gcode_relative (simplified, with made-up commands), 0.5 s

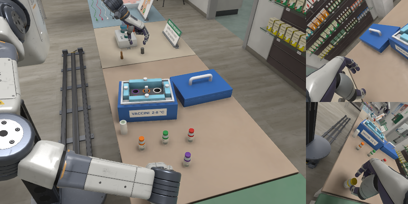R 392 -519 68, 0 0 -100, 19 98 0, 15, tips 15 27 125, 15 69 126, 7 44 74, -10 40 66, -21 38 59. L 520 233 193, 0 0 -100, -98 19 0, 52, tips 15 -13 125, 24 -80 125, 6 -80 125, -10 -40 66, -21 -39 59. Base. Camera 295 -889 728, 20 75 -64, 96 -27 -1

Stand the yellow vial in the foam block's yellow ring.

T1 G91 G1 X-0.1 Y0.0 Z-6.1 A0.0 B0.0 C0.0 S0.0
T1 M100 (thumb) -0.1 5.2 -0.8
T1 M100 (index) 0.1 -7.2 -0.3
T2 G91 G1 X0.0 Y0.0 Z0.0 A0.0 B0.0 C0.0 S51.6
